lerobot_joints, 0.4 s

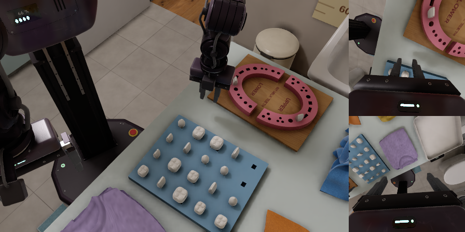R joints 133 21 -123 93 -74 39 155, 488 -133 331, 1 0 -100, 1 -100 0, 110. L joints 84 81 -103 123 -75 -10 81, 327 322 95, 0 1 -100, 76 66 0, 29. Torso joints 791. Base. Camera 788 -42 831, -50 27 -82, 49 87 -1
{"right_j1.pos": 133.1, "right_j2.pos": 21.2, "right_j3.pos": -122.9, "right_j4.pos": 92.9, "right_j5.pos": -74.2, "right_j6.pos": 38.9, "right_j7.pos": 154.9, "right_grip.pos": 100, "left_j1.pos": 84.2, "left_j2.pos": 81.3, "left_j3.pos": -102.8, "left_j4.pos": 122.9, "left_j5.pos": -75.0, "left_j6.pos": -9.9, "left_j7.pos": 81.2, "left_grip.pos": 26, "t1.pos": 791.2, "forward.pos": 0.0, "left.pos": 0.0, "turn_left.pos": 0.0}

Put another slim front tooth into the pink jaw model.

{"right_j1.pos": 133.4, "right_j2.pos": 21.5, "right_j3.pos": -122.8, "right_j4.pos": 93.3, "right_j5.pos": -74.3, "right_j6.pos": 38.9, "right_j7.pos": 155.0, "right_grip.pos": 100, "left_j1.pos": 87.1, "left_j2.pos": 60.3, "left_j3.pos": -107.5, "left_j4.pos": 121.2, "left_j5.pos": -73.0, "left_j6.pos": -10.4, "left_j7.pos": 91.3, "left_grip.pos": 26, "t1.pos": 790.2, "forward.pos": 0.0, "left.pos": -0.1, "turn_left.pos": 0.0}
